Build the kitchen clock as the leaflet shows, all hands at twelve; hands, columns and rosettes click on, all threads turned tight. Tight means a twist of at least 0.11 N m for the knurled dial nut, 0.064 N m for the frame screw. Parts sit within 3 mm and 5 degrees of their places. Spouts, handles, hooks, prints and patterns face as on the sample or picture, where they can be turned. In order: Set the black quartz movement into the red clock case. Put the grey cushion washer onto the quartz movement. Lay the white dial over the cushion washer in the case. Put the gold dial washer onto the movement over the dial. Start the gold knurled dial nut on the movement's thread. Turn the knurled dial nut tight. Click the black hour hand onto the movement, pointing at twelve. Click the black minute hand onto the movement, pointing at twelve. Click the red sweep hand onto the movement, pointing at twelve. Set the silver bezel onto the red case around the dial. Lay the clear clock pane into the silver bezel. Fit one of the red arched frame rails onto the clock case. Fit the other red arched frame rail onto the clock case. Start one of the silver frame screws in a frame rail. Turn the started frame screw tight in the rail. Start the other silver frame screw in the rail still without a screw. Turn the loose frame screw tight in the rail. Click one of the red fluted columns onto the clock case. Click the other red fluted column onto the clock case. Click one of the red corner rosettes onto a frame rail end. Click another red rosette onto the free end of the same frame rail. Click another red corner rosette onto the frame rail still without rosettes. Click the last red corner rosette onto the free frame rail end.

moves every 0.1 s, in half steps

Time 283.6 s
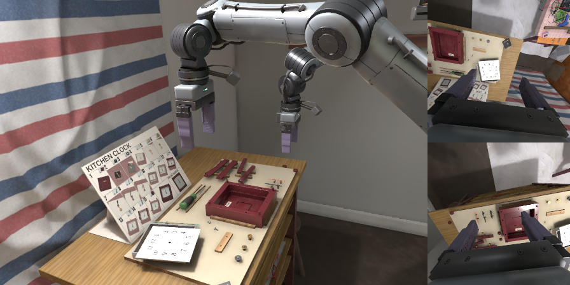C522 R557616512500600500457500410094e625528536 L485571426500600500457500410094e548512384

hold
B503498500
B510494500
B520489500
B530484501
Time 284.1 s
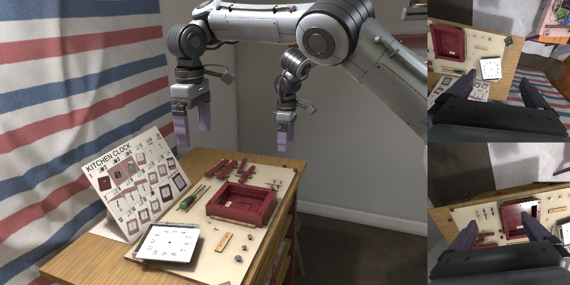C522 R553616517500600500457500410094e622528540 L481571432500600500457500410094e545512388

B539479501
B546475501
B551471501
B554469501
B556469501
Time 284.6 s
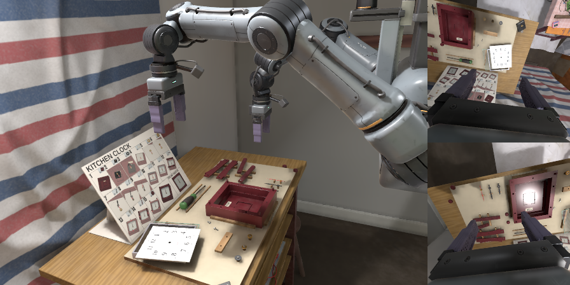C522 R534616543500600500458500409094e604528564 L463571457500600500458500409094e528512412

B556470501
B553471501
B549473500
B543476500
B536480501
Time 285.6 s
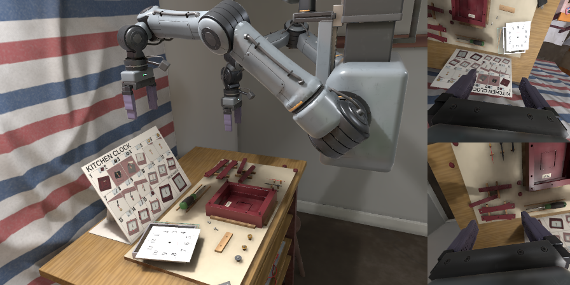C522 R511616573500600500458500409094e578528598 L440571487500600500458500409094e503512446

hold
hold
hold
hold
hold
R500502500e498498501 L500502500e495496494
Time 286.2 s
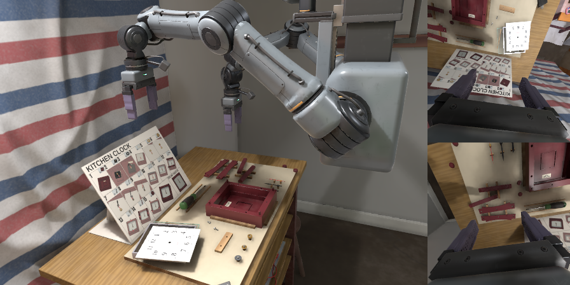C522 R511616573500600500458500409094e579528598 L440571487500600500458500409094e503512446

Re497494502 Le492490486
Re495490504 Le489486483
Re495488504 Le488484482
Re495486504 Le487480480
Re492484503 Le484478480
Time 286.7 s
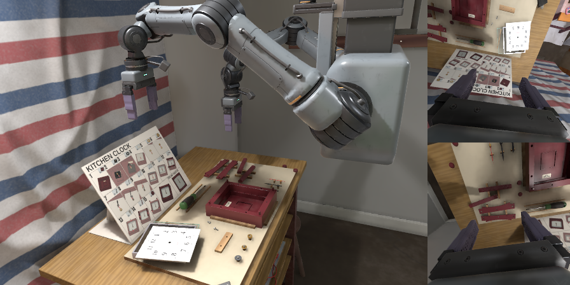C522 R511616573500600500458500409094e577525599 L440571487500600500458500409094e500507441

Re491482505 Le483476478
Re491480505 Le483476478
Re491480505 Le484476480
Re490480503 Le483476482
Re490480503 Le485476484
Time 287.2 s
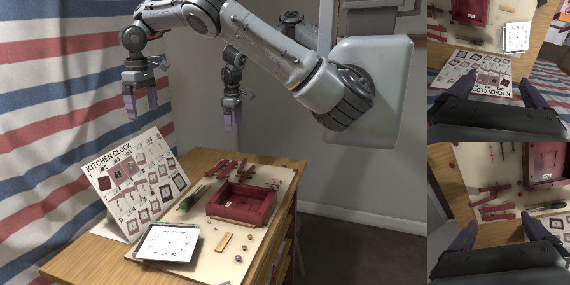C522 R511616573500600500458500409094e575520600 L440571487500600500458500409094e496501436

Re490482503 Le485476484
Re490482503 Le484476487
Re490480503 Le484476487
Re488478502 Le486476488
Re490478500 Le487476490
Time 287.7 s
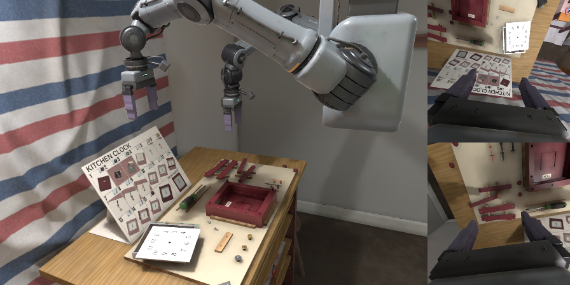C522 R511616573500600500458500409094e572514600 L440571487500600500458500409094e491494433

Re490482500 Le488480492
Re493486501 Le491484495
R500498500e493488501 Le493486495
Re496490501 L500498500e495488497
Re496492501 Le495490497
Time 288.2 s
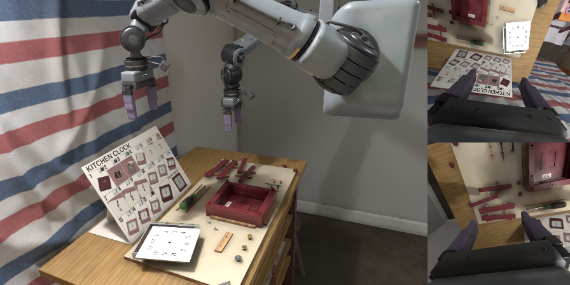C522 R511616573500600500458500409094e570510600 L440571487500600500458500409094e489489431

hold
hold
hold
hold
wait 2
E509500
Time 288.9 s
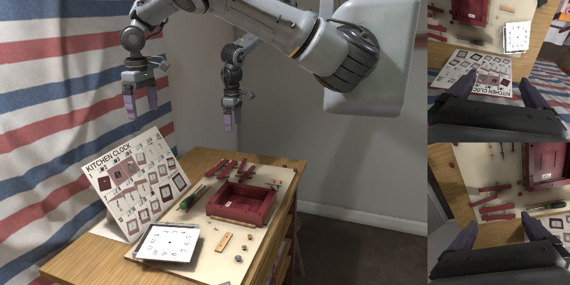C522 R511616573500600500458500409094e569509600 L440571487500600500458500409094e489489431

E530499
E550498
E555498
E540499
hold
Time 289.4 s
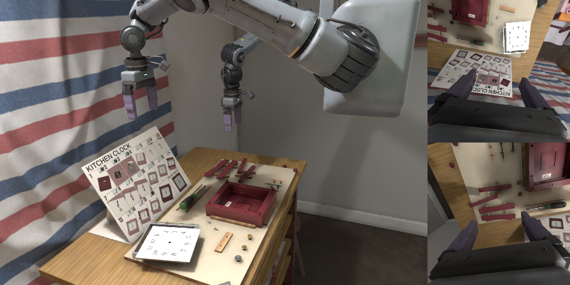C522 R511616573500600500458500409094e569509600 L440571487500600500458500409094e489489431

hold
hold
hold
hold
hold
L505508491500498500480
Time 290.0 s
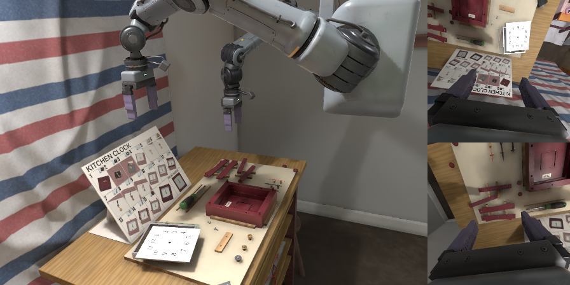C522 R511616573500600500458500409094e569509600 L440571487500600500458500409094e489489431

L513520481502496499500
L524538462503492497500
L537554446505486496500
L546568433505484496500e486528403
L553578425504482494500e489544395
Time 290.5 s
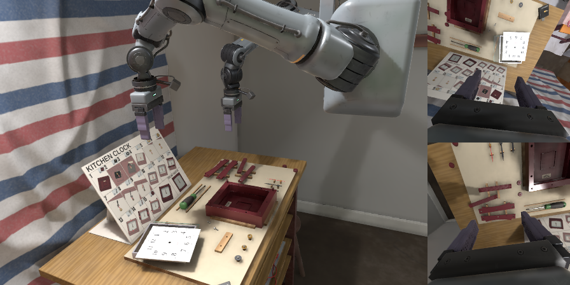C522 R511616573500600500458500409094e569509600 L449586473503600503469504405074e485494413

L554582422506480493500e492562391
L554582420506480493500
L554580420506482495500e512568397
L554582420506482495500e520570400
L555582419506480493500e529568405
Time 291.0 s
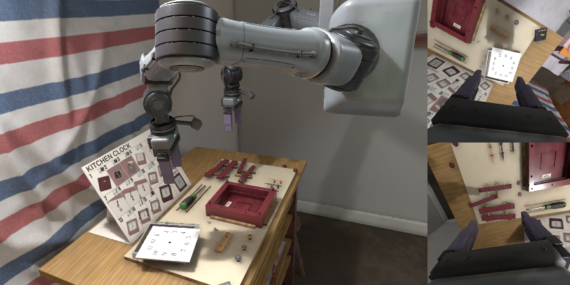C522 R511616573500600500458500409094e569509600 L464609451507599510488511401074e487512383

L554580420506480493500e539570407
L554582420506482493500
L553582423504482494500e552560421
L552580421505482496500e559554427
L555580419506480495500
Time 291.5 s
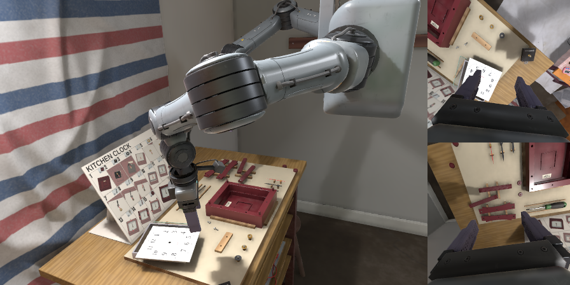C522 R511616573500600500458500409094e569510600 L479631429510598517507516402074e500529360

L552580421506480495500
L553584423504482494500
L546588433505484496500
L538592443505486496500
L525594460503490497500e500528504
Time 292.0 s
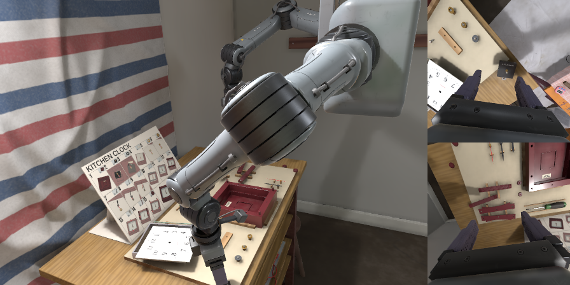C522 R511616573500600500458500409094e569509600 L491654411512597522522519404074e513536350

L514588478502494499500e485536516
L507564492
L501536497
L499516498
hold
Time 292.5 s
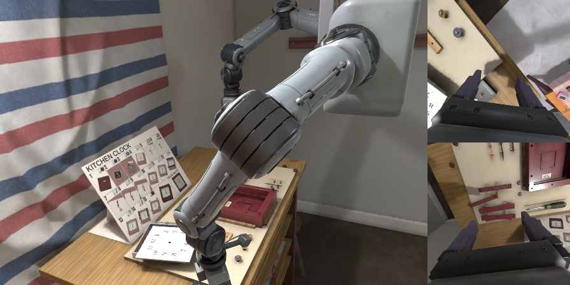C522 R511616573500600500458500409094e569509600 L493669408512596524525520405074e510542353

hold
hold
hold
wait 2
L498500501501508502500
L495500503499520503500
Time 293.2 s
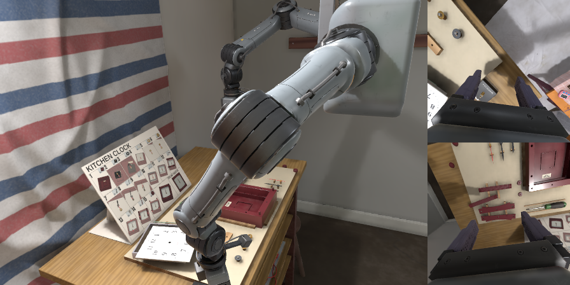C522 R511616573500600500458500409094e569509600 L493669408512597523520520404074e510542353

L491500504500536504500
L489500505500552509500
L487500506501566511500
L481500507499576512500
L479500507499580512500
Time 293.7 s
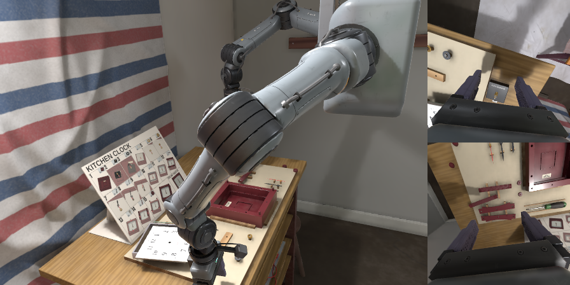C522 R511616573500600500458500409094e569509600 L489669410514598515461519410074e505543358

L481502507499580512500
L481502507499582512500
L479500507500582513500
L478500506500580513500
L478500506499580512500
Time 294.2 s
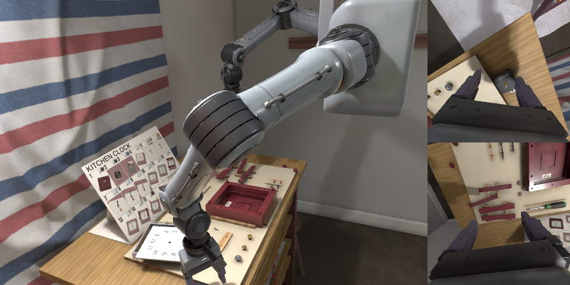C522 R511616573500600500458500409094e569509600 L483669412510599504407511464074e499544364

L477500508499582512500
L478500510501580511500
L482504508501570511500
L484508508500558509500
L489510505499540507500
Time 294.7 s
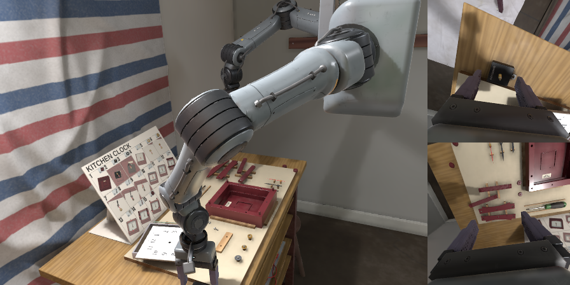C522 R511616573500600500458500409094e569509600 L478670414501600500404501528074e496544368

L493508503500524504500
L498506501501512502500
hold
hold
hold
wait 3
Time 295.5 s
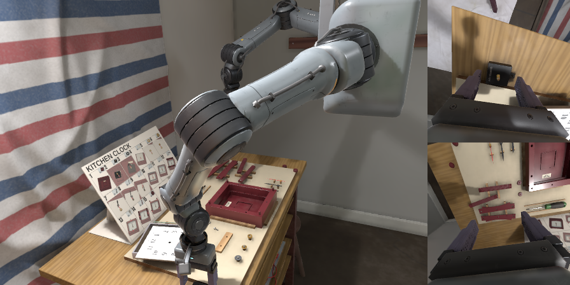C522 R511616573500600500458500409094e569509600 L477671414500600500407500536074e495545369

L499508498
L500518496e504518500
L501522497e504518500
L501520497e502516504
L497512499e501510502
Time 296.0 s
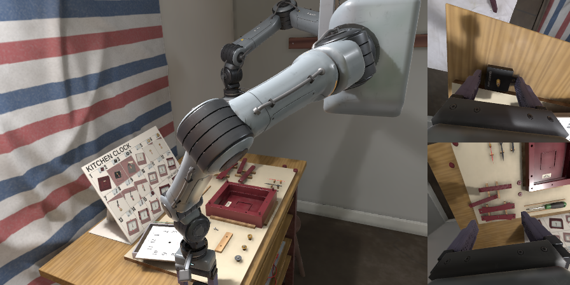C522 R511616573500600500458500409094e569509600 L477676413500600500407500536074e496548369

hold
hold
L500498500500500500460
L500500500500500500460
L500500500500500500460
hold
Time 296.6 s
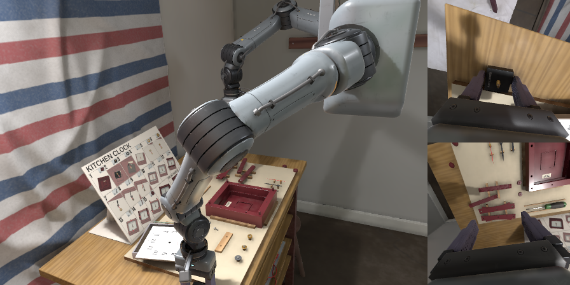C522 R511616573500600500458500409094e569509600 L477676413500600500407500536060e496549369

L501500502500500500460
L500500500500500500490
L500500500500500500490
L500500500500500500490
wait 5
L500486500
L501470502
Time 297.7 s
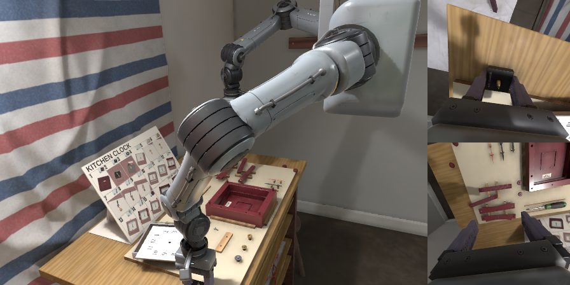C522 R511616573500600500458500409094e569509600 L477675414500600500407500536051e496548368

L502448510
L510432526
L519436551500502500500
L528452575
L535472596499502498500e459504559
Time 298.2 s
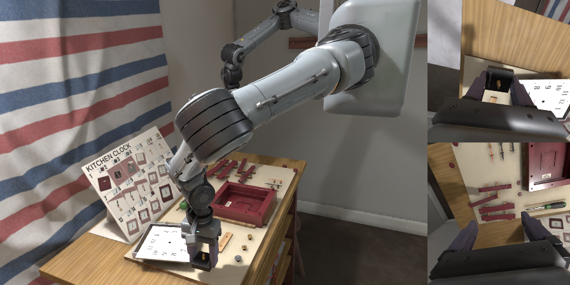C522 R511616573500600500458500409094e569509600 L482659427500600500407500537051e495544368

L541490609499502498500e450516583
L544498614500502500500e453524590
L546500615500504500500e458526599
L544500614e464526607
L544500614500502500500e472526612
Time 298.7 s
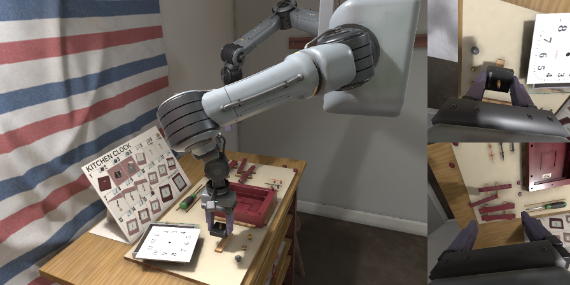C522 R511616573500600500458500409094e569509600 L495658459500600500408500539051e483549394

L544500614500502500500e481526617
L544500614500504500500e490524617
L543500612e500524615
L543500612e509520615
L544502610500502500500e516518611
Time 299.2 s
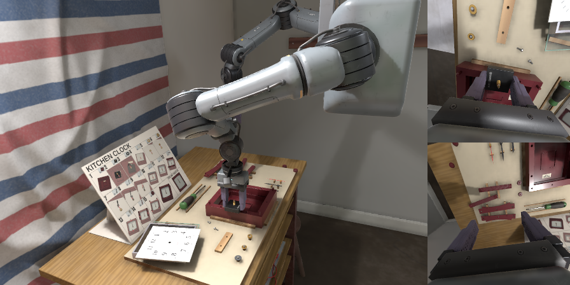C522 R511616573500600500458500409094e569509600 L507658490500600500409500541051e481556426

L541504604502504499500e524518604
L532524584
L522542562
L514546535
L507538515
